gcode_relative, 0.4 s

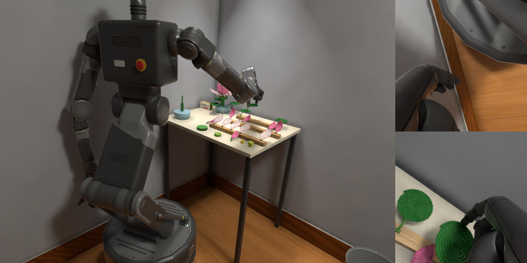R 570 -417 879, -4 2 -100, 90 -44 -5, 47, tips 15 3 124, 15 87 125, 7 44 64, -9 41 57, -22 41 52. L -154 288 416, -67 10 -73, -74 -3 67, 96, tips 15 12 123, 21 -106 124, 4 -106 125, -13 -107 122, -28 -104 102. Base. Camera -920 -611 1256, 87 33 -36, 36 -93 3

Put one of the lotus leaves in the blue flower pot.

T1 G91 G1 X-31.2 Y80.4 Z4.5 A0.0 B-0.9 C-1.1 S32.2
T1 M100 (middle) 0.0 1.0 -0.5
T1 M100 (ring) -1.0 0.7 -0.7
T1 M100 (little) -0.3 0.9 -0.7
